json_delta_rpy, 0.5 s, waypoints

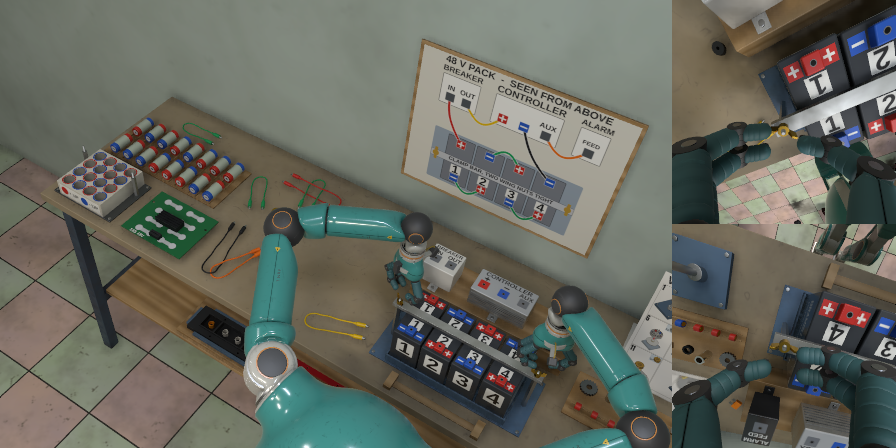R 488 -233 171, -1 -1 -100, -33 94 -1, 24, tips 0 -21 129, 12 20 131, -12 20 130. L 488 132 171, -1 0 -100, -47 -88 0, 24, tips 0 21 129, 12 -20 130, -12 -20 131. Base. Camera -583 -265 1603, 60 34 -73, 54 -84 5

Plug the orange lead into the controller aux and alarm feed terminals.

{"right": {"position": {"x": 8.9, "y": 11.1, "z": 67.1}, "rotation": {"roll": 2.0, "pitch": -1.7, "yaw": 7.4}, "grip": 0.33, "thumb": {"thumb_x": 0.0, "thumb_y": -9.0, "thumb_z": 1.0}, "index": {"index_x": 0.0, "index_y": 9.0, "index_z": 0.0}, "middle": {"middle_x": 0.0, "middle_y": 9.9, "middle_z": 1.0}}, "left": {"position": {"x": 4.5, "y": 18.6, "z": 43.8}, "rotation": {"roll": -1.2, "pitch": 0.5, "yaw": 5.7}, "grip": 0.52, "thumb": {"thumb_x": 0.0, "thumb_y": 20.5, "thumb_z": 12.5}, "index": {"index_x": 0.0, "index_y": -20.5, "index_z": 12.0}, "middle": {"middle_x": 0.0, "middle_y": -20.4, "middle_z": 12.0}}}
